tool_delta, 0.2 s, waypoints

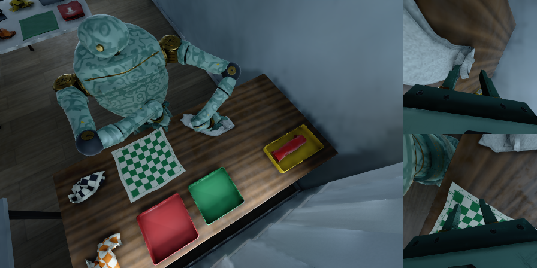R -223 907 455, 0 100 1, 96 0 -27, 44. L 123 945 517, 66 65 38, 56 -76 33, 46. Base. Camera 1005, 0 91 42, 100 0 0

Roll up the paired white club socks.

R500500500500500500499 L499500489500500500500 B500500500
